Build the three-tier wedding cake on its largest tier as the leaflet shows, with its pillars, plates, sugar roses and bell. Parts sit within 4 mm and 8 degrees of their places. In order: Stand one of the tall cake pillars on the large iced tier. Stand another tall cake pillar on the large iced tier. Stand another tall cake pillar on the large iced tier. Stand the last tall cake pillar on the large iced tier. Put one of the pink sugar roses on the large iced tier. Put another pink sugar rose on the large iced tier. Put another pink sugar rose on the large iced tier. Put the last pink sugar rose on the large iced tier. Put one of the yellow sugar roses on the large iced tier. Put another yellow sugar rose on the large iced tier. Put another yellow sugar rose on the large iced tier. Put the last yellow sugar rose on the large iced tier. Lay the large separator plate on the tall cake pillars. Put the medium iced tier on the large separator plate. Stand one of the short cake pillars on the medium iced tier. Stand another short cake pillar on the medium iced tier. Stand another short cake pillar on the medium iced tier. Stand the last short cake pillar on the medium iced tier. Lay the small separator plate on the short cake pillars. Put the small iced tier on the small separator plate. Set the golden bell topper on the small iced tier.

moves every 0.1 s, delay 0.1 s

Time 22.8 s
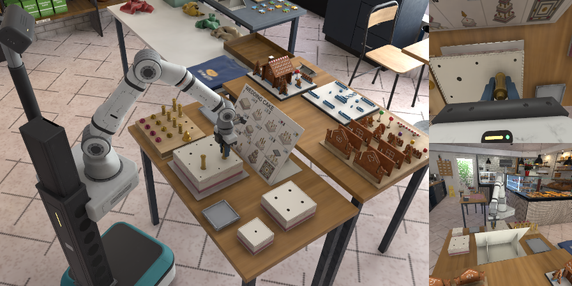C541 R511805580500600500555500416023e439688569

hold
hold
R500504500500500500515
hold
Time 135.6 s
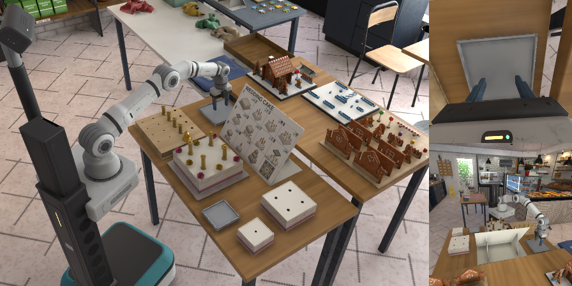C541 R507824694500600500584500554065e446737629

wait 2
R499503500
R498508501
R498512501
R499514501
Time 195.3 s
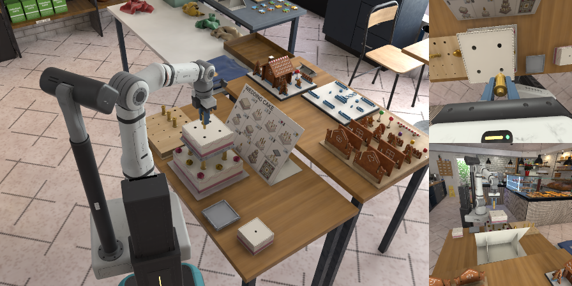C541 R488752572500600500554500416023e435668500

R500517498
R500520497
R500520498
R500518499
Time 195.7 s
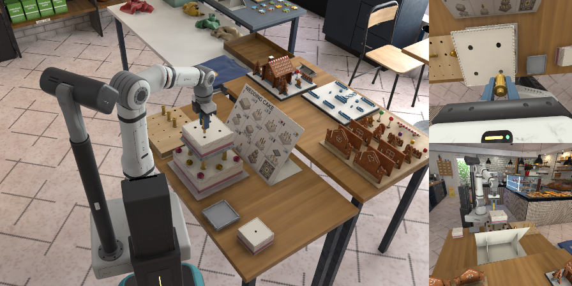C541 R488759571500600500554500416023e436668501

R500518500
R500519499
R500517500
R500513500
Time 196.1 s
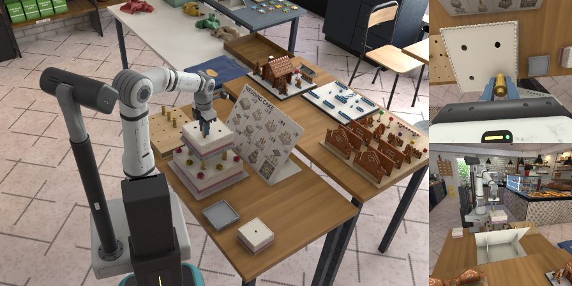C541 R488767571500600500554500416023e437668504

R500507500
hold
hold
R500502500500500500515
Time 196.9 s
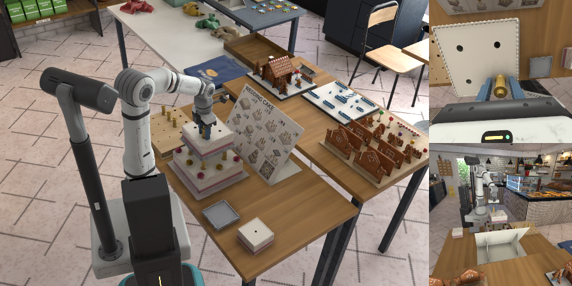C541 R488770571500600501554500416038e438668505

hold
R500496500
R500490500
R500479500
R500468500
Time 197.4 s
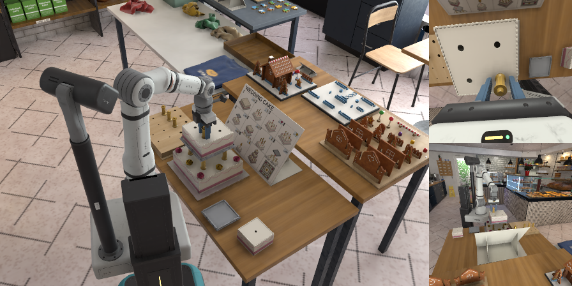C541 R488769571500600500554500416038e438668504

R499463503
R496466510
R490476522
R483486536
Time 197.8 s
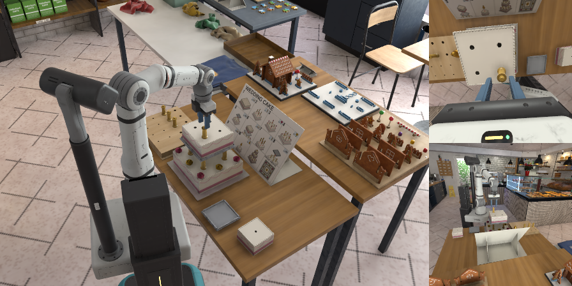C541 R487755572500600501554501416038e435668500

R478495546
R477501550
R476505550
R476507550
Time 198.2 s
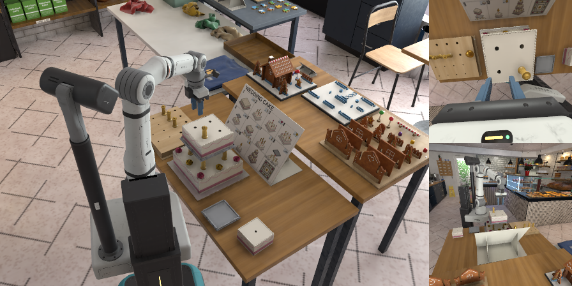C541 R479751590500600500554500416038e439668509

R476509550
R476511550
R477513549
R477515548
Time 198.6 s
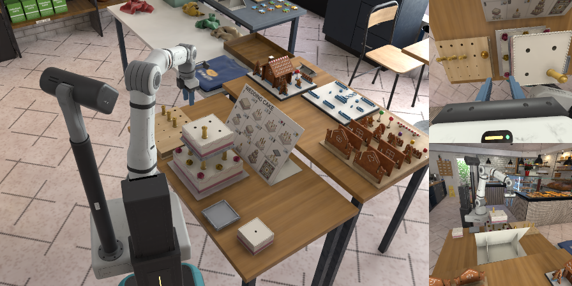C541 R470755610500600500554499416038e443671525

R477519548
R478522547
R479526545
R480530542
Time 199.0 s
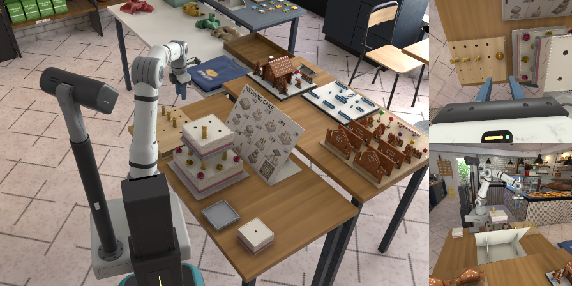C541 R460762630500600499554499416038e443678542

R481535539
R483539536
R486544530
R489548525
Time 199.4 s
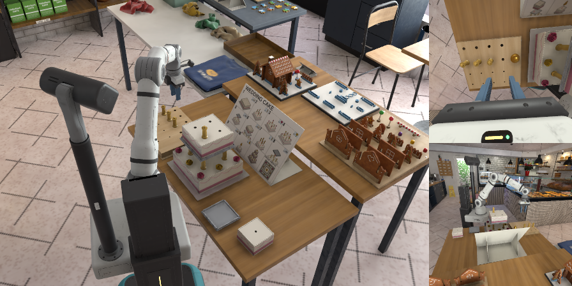C541 R452776647500600499554499416038e442687559

R492551518
R495552512
R498547505
R499536501
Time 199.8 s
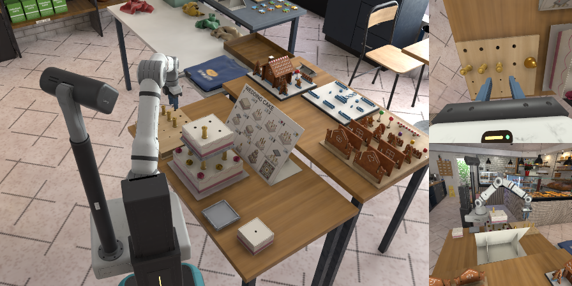C541 R448797655500600500554499416038e441698571

R500523500
R500512500
R501505500
hold
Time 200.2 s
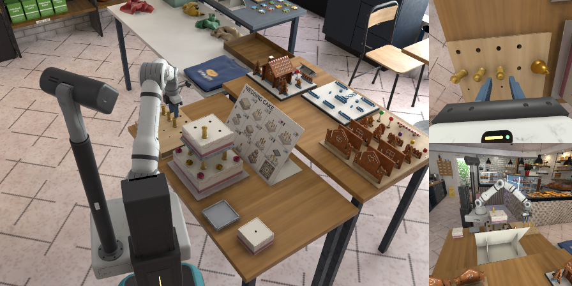C541 R448808655500600500554500416038e441702575

hold
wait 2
R500504499
R500509499
R500517499
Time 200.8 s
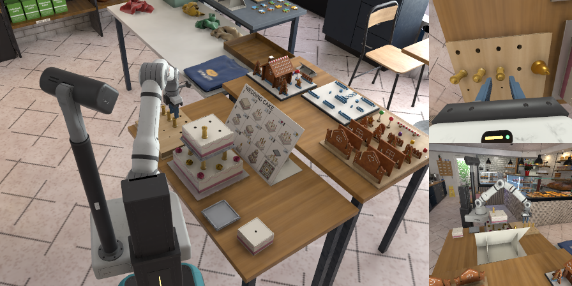C541 R448809655500600500554500416038e442702576

R500523500
R500527500
R500525500
R500520499
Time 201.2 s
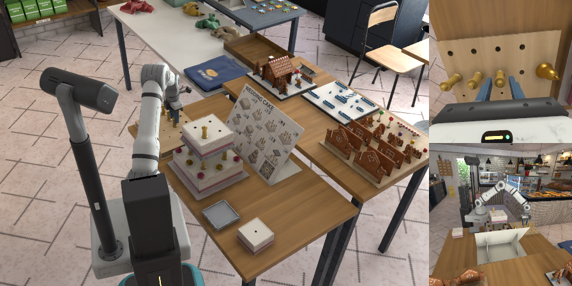C541 R448818655500600500554500416038e442706579

R500512499
R500506500
hold
hold
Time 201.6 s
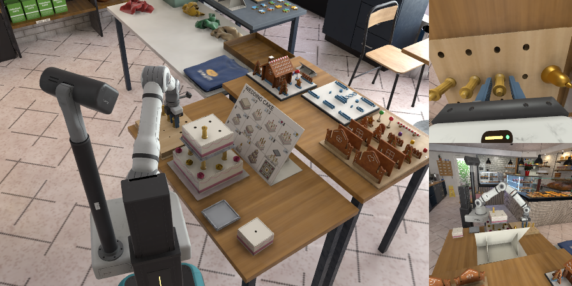C541 R448824655500600500554500416038e442709581

R500499500500500500462
hold
hold
hold
hold
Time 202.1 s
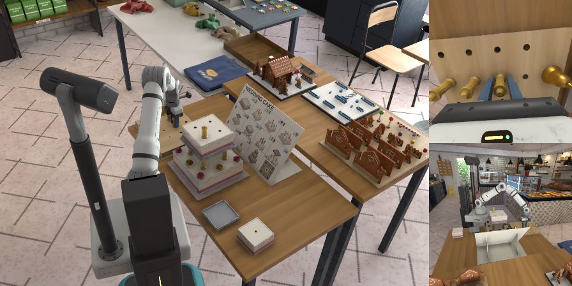C541 R448824655500600500554500416026e442709581

hold
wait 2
R500494499
R500486499
R500472499
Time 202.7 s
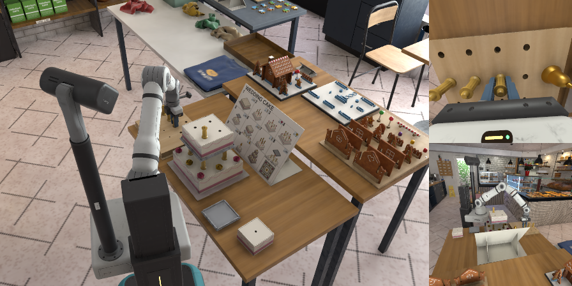C541 R448823655500600500554500416023e442709581

R501462499
R505454494
R510452487
R516454479
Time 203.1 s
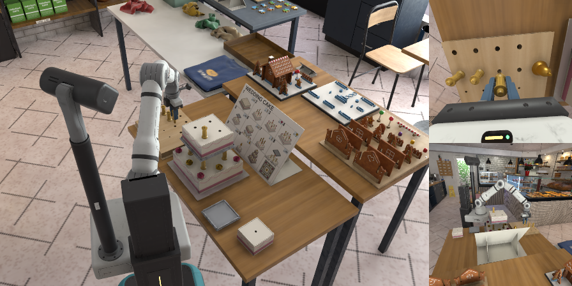C541 R449809654500600500554500416023e442701575

R520458474
R523462470
R524464468
R526466466
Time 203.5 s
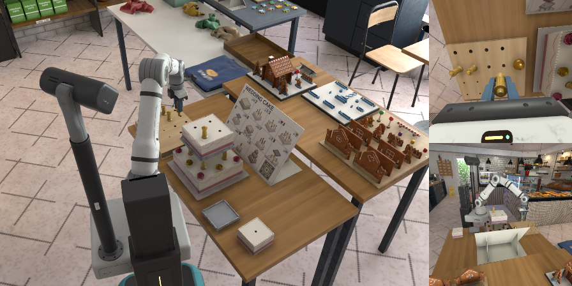C541 R457791644500600501554500416023e444690562

R526467466
R527469465
R527470464
R528471463
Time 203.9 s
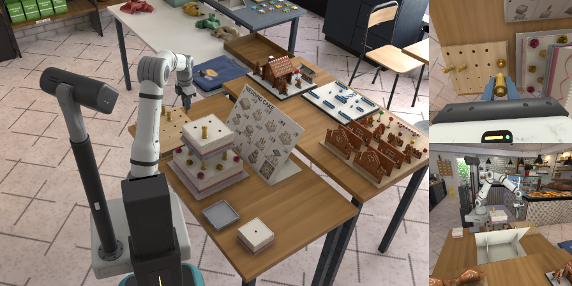C541 R467777630500600501554501416023e447680547

R528471464
R528472464
R529473463
R529473462
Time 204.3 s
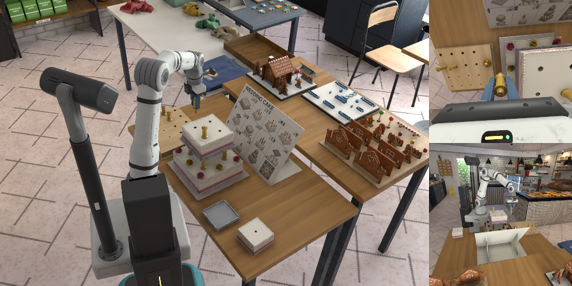C541 R479765615500600501554501416023e447674532

R529473463
R529475463
R529476462
R529478462499500500500
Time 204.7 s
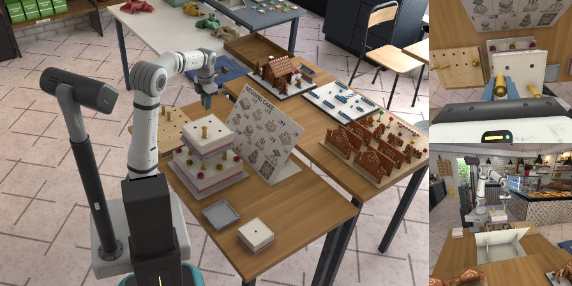C541 R491754599500600501554501416023e446671520

R528481464
R523490471
R516500480
R508511490
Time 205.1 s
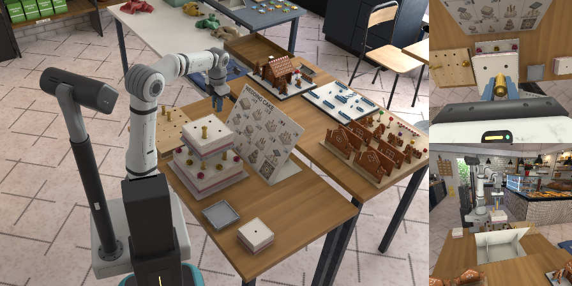C541 R502746584499600501555501416023e445669513

R503517497
R501514499
R500507500
R500502500
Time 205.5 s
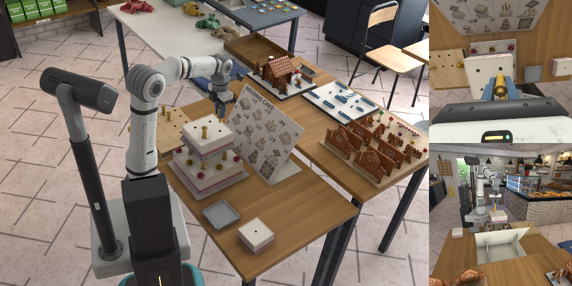C541 R504752581500600500555500416023e446669513

hold
hold
R500505500
R500512500
R500518500
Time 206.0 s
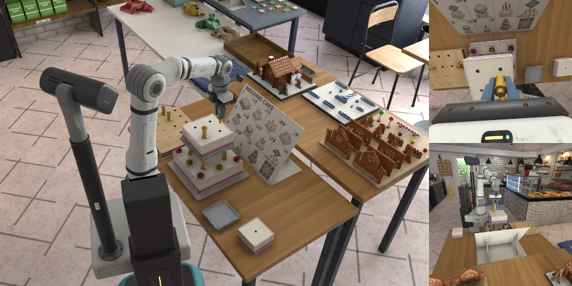C541 R504753581500600500554500416023e446669513

R500521499
R500521499
R500519500
R500518500
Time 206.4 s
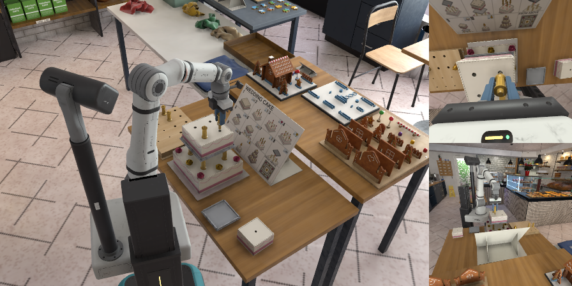C541 R504761581500600500554500416023e448670515

R499518500
R499517500
R500513500
R500507500
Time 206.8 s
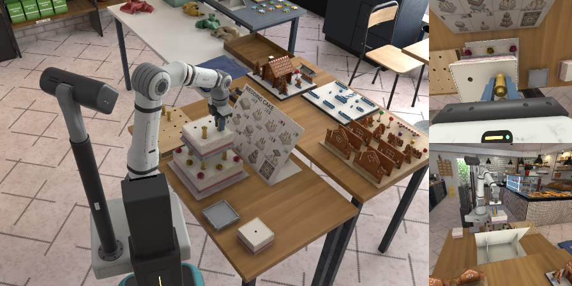C541 R504769581500600500554500416023e449670517

R500504499
hold
hold
R500504500500500500515
hold
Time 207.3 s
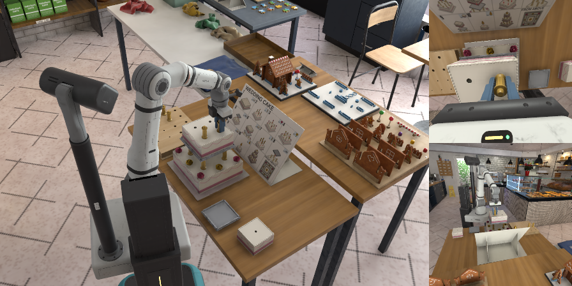C541 R504770581500600501554500416023e450670517

hold
hold
R500495499
R501489500
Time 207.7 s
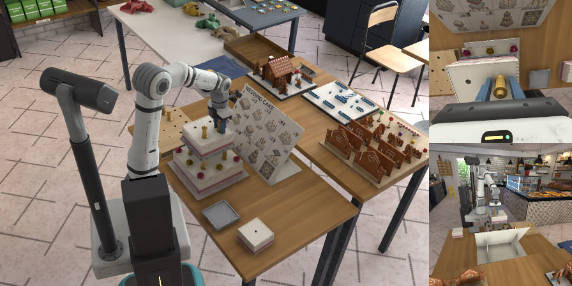C541 R504771581500600500554500416038e450671518

R500479500
R500467500
R497463503
R494467509
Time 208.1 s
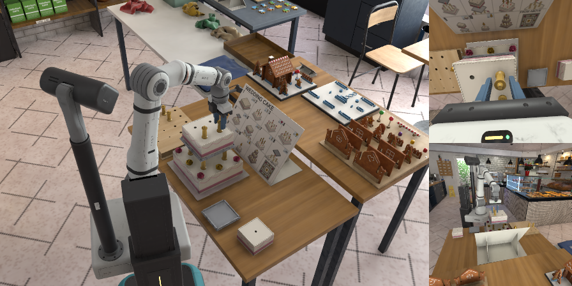C541 R504763581500600501554500416038e448670515

R486476520
R476485533
R469494542
R467500545
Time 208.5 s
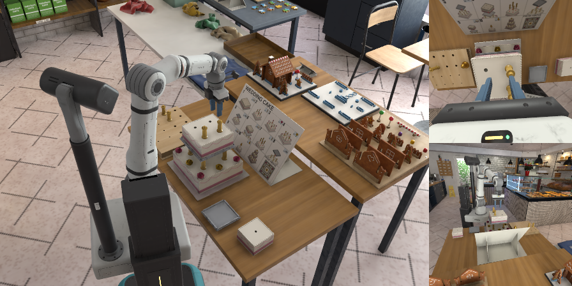C541 R498752589500600500554500416038e446670515

R467503545
R466504545
R466506545
R467507545
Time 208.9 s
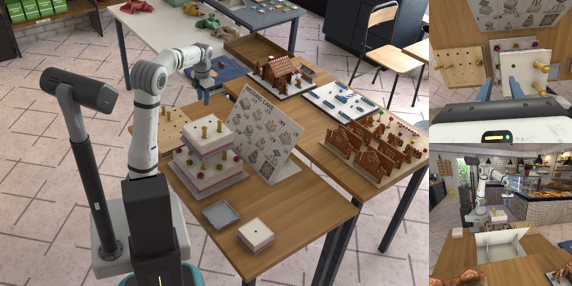C541 R485752608500600500554500416038e447672525

R467508544
R467510544
R467512544
R468514544
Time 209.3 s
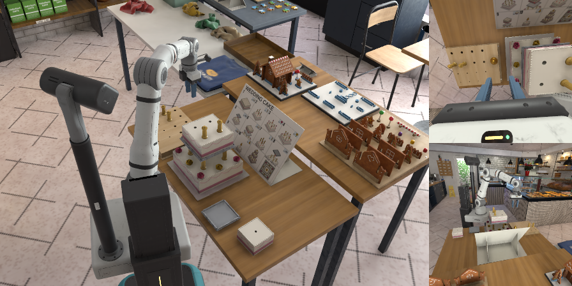C541 R471755626500600500554499416038e446676539

R468517543
R469521542
R470525541
R471528539
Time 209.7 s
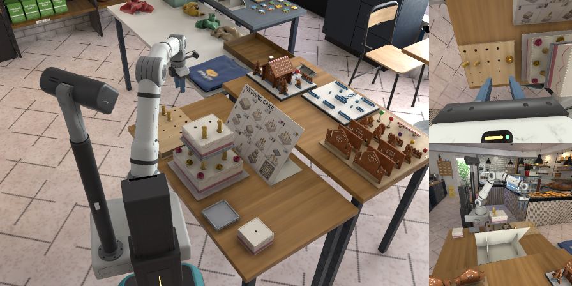C541 R457762644500600499554499416038e443684554

R473533536
R476537532
R480543528
R484547523
